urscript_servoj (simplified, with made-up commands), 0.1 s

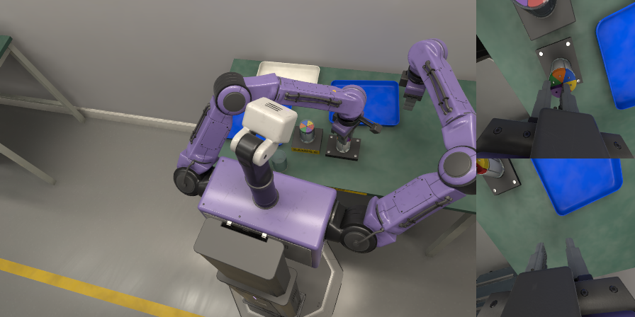R joints 148 40 37 90 -18 -102 -29, 519 -285 191, 0 0 -100, 100 -3 0, 34. L joints 143 -14 57 86 -5 -76 155, 387 -128 107, 0 0 -100, 92 -39 0, 18. Torso joints 592. Base. Camera -252 -227 1257, 35 31 -88, 37 -91 -17
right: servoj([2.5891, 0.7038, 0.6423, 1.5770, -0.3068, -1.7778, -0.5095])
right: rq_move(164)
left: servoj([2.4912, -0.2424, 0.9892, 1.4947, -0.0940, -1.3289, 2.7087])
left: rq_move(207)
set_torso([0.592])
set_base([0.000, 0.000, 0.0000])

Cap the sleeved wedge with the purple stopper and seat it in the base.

right: servoj([2.5877, 0.7032, 0.6424, 1.5756, -0.3066, -1.7778, -0.5103])
left: servoj([2.4891, -0.2373, 0.9893, 1.4985, -0.0962, -1.3204, 2.7040])
left: rq_move(173)
set_base([0.000, 0.000, -0.0003])
